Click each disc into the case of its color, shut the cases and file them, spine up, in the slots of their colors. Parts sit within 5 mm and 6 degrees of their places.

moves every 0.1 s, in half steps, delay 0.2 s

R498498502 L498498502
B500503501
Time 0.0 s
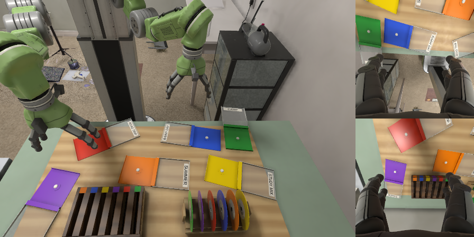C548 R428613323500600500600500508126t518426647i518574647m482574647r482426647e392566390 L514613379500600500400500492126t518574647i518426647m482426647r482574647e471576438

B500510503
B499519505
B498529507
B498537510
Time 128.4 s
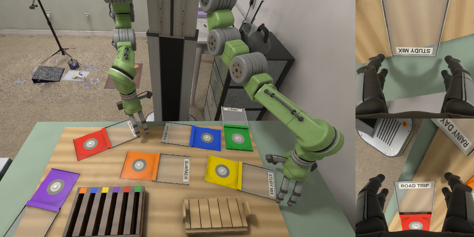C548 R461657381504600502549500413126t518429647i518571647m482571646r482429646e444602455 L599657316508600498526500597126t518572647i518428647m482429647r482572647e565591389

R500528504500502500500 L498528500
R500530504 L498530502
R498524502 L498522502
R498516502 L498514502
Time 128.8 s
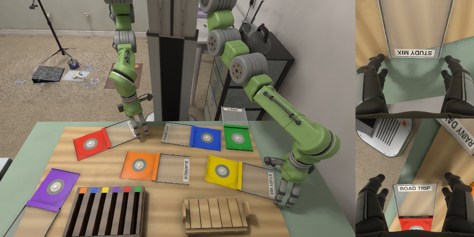C548 R461662381504600503548500412126t518429647i518571647m482571646r482429646e444605455 L599662316508600498526500597126t518572647i518428647m482429647r482572647e565591389

R498508504t500503500i500498500m500496500r500503500 L498506502t500497500i500502500m500502500r500497500
R498504502t500505500i500496500m500494500r500505500 Lt500495500i500505500m500507500r500495500
Rt500505500r500505500 L498504504m500504500r500495500
Rt500503500i500496500m500493501r500505500 Lt500497500i500506501m500503500r500496500
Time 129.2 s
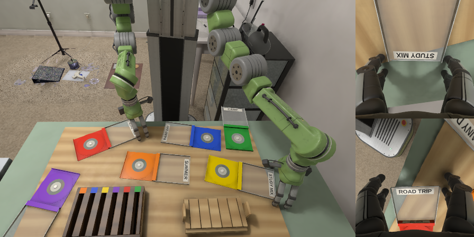C548 R461664381505600502548500413121t518432647i518569647m482570646r482432647e444606455 L599664316508600497526501597124t518569647i518429646m482432647r482569647e565592389

Rt500502500i500496500m500492501r500504500 Lt500498500i500507501m500503500r500496500
Rt500502500i500496500 Lt500498500r500496500
Rt500502500i500496500 L500500504t500497500i500508501m500503499r500498500
R500496504t500499500i500499500m500494502r500503500 L500494504502500498500m500501499
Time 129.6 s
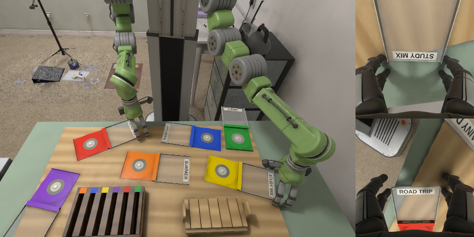C548 R461664380505600502548499413113t518436647i518565647m482568645r482437647e444606455 L598664315508600497526501597119t518565647i518430645m482437647r482563647e565592389

R500488504500500502500t500501501i500495502m500490503r500507502 L497486506500498496500i500510503m500504501r500495501
R500478504498500504500 L496478504499500494500t500498501m500505501r500494501
R498466502497500508500i500496501 L494468503499500492500t500495501r500493501
R492454499495500512500r500507501 L491456505497500488500i500506501m500503500e481510510
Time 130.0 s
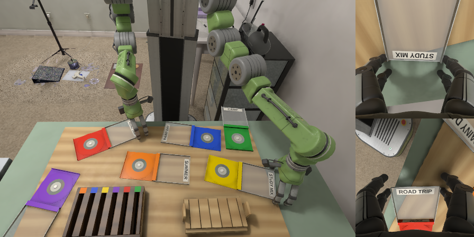C548 R461663381504600501548499413110t518436647i518562648m482565646r482437647e444606456 L598663316510599497526501597114t518564647i518435646m482440647r482560647e565593389

R486442495493500513500 L485448507498500484500m500502500
R477434490492500515500 L477440508496500481500
R465432484492500515500 L469436509496500481500t500497500i500506501r500500499
R454436477490500515500 L461440512496500483500i500505501m500499500r500502499
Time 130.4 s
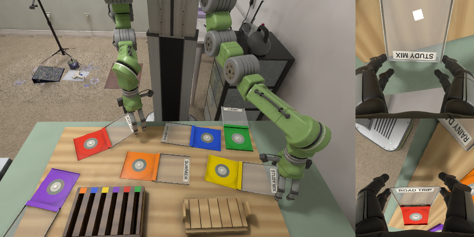C548 R458650379494600496549500413106t518437648i518559648m482565646r482436647e445602456 L596652316521598494526500597113t518563647i518435646m482444648r482555648e559595394

R445444470490500515500 L454446514497500486500t500498501i500504501m500498500
R437456468492500515500 L450454515497500488500t500498501m500497500r500503500
R431466465493500513500 L448460515497500488500i500503501
R426478460497500506500 L444466516499498488500t500498500m500498500r500502500
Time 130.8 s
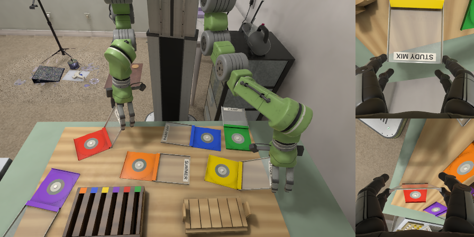C548 R447638373483598490549500413106t518437648i518559648m482565646r482436647e445601451 L587640319532594491526501597114t518565647i518435646m482442648r482557647e551596399

R422488458502500496500 L440472518499498490500
R422502460507500489500 L440480518499500492500
R422512460508500483500 L440488518
R427526463510500481500 L438496516t500497501
